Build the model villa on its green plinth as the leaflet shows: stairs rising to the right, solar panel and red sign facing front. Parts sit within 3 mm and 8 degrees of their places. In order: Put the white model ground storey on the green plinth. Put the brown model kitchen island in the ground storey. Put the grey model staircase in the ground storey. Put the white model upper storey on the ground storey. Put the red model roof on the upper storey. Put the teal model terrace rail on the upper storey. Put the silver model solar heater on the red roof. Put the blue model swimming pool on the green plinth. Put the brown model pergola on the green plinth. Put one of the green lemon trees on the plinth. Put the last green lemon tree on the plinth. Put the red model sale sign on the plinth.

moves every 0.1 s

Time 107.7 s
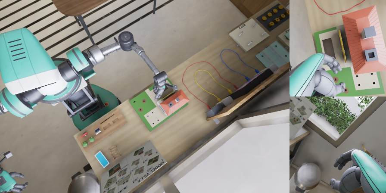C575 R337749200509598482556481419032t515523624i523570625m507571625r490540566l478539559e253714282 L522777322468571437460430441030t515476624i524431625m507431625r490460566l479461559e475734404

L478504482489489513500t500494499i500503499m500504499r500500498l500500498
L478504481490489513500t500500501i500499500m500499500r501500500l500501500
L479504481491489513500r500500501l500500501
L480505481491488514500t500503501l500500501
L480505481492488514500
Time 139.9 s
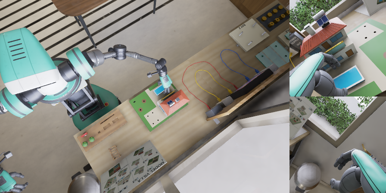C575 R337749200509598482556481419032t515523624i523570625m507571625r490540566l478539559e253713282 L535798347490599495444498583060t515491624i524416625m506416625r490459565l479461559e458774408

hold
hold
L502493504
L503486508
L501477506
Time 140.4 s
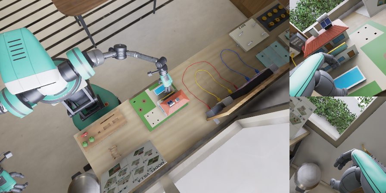C575 R337749200509598482556481419032t515523624i523570625m507571625r490540566l478539559e253713282 L536794348489599495445498583060t515491624i524416625m506415625r490460566l479461559e459772408

L499474501
L498476496
L498483493
L499491495
L500497498
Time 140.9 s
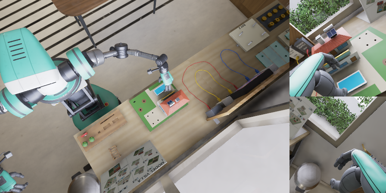C575 R337749200509598482556481419032t515523624i523570625m507571625r490540566l478539559e253713282 L535784347490599495445498583060t515491624i524416625m506415625r490460566l479461559e462769408

hold
hold
R500497500 L500497500
R499490501e499492501 L500490500e499496497
R499481501e498484501 L500481500499500499500e499490494
R499473501499500500500e497479500 L499474501e499483494
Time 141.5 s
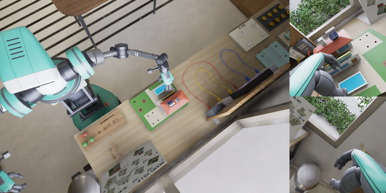C575 R337745200509598482556480419032t515523624i523570625m507571625r490540566l478539559e253710282 L535780346490599495445499583060t515491624i524416625m506415625r490460566l479461559e462767407

R499473501e498479498 L499473501e500480495
R499475500e498480498 L499475500e501479496
R500479499e499481497 L500479499e500480496
R501480499e499481497 L500480499e500480497
R501479499e499481497 L501480500e500480497
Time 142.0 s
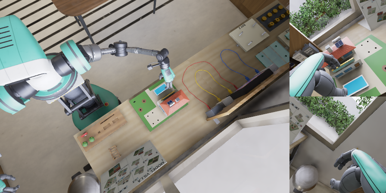C575 R336732200509598482556480419032t515523624i523570625m507571625r490540566l478539559e252700281 L535768347490599494445499583060t515491624i524416625m506415625r490460566l479461559e462757405

R501482500e499481497 L500483501e499481496
R500489500e499482498 L500489500501500501500e498485496
R500497499e500489499 Le499493497
R501502499501500500500
hold
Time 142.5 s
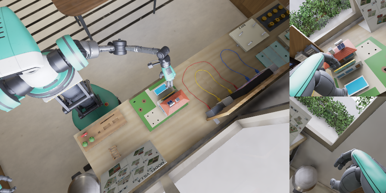C575 R336728200509598483556481419032t515523624i523570625m507571625r490540566l478539559e252694280 L535763347489599495444498583060t515491624i524416625m506415625r490460566l479461559e461751403

R500498500
hold
L497499498499499499500t500504500i500495500m500496500
L491499491499496499500t500505500i500494500m500495500
L484500481498493499500t500505500
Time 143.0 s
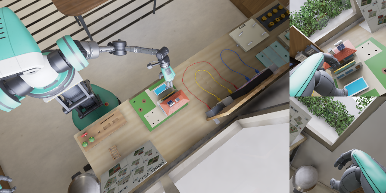C575 R337728200509598483556481419032t515523624i523570625m507571625r490540566l478539559e252694280 L534763345490599494443499582066t515494624i524412625m506412625r490460566l479461559e460752403

L477500471497490499500
L471501464496487499500
L467501459496484499500
L465503457496483498500
L465505456495483499500
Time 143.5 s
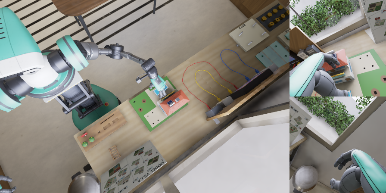C575 R336728200509598483556481419032t515523624i523570625m507571625r490540566l478539559e252694280 L519764327495599487425505566070t515496624i524410625m506411625r490460566l479461559e454761401

L465506456495484499500
L466507455495484499500
L466508455494484500500
L466510456494484500500
L466510457495484500500
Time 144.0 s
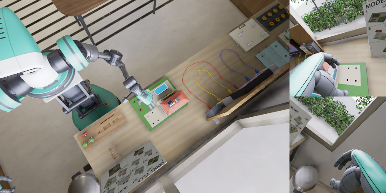C575 R337728200509598483556481419032t515523624i523570625m507571625r490540566l478539559e252694280 L501768304501597477409511541070t515496624i524410625m506411625r490460566l479461559e449769392

L466511457495484500500
L466512457494485501500
L466513457494485501500
L465512457495485501500
L465512457495485500500
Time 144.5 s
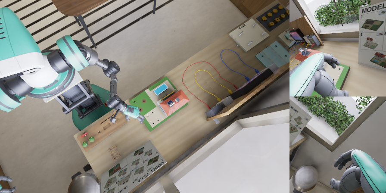C575 R337728200509598483556481419032t515523624i523570625m507571625r490540566l478539559e252694280 L484774282507595469402512513070t515496624i524410625m506411625r490460566l479461559e443776372

L465512458494485501500
L465513458494485501500e477503460
L465513458494485501500e486497461
L466514458493485501500e486494461
L467515458493484502500e479494459
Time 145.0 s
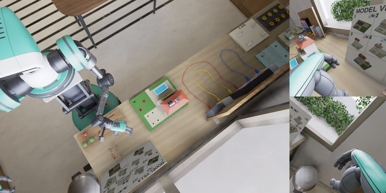C575 R336728200509598483556481419032t515523624i523570625m507571625r490540566l478539559e252694280 L466781260515591462402510484070t515496624i524410625m506411625r490460566l479461559e433777352

L467515457492484503500e472492458
L468515458493484503500e474488459
L471515462493486503500e483484463
L476513468494488502500e492482469
L484510477495491502500e498484477
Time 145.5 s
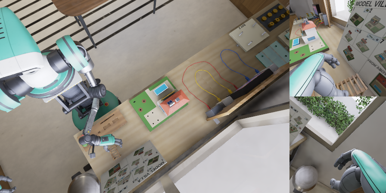C575 R336728200509598483556481419032t515523624i523570625m507571625r490540566l478539559e252694280 L451788239522587456409502458070t515496624i524410625m506411625r490460566l479461559e423770332

L490506485496494502500e501488485
L496503493498497501500
hold
hold
L500499501
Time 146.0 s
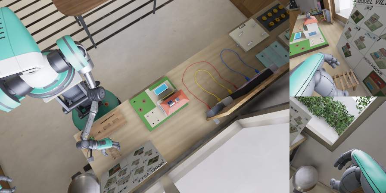C575 R336728200509598483556481419032t515523624i523570625m507571625r490540566l478539559e252694280 L448790235524586455412500453070t515496624i524410625m506411625r490460566l479461559e423766328

L500502500
L501508499500500501500e506498500
L502515497e510496499
L504518496e511495498
L503518496e508495498
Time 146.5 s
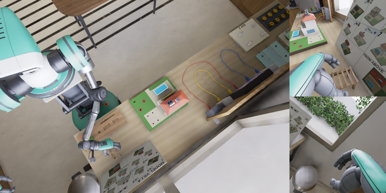C575 R337728200509598483556481419032t515523624i523570625m507571625r490540566l478539559e252694280 L449796234523586455412499453070t515496624i524410625m506411625r490460566l479461559e426765327

L502515497e506496498
L501510498e504497499
L501505499
L500501500
hold
Lt500495500i500505500m500504500
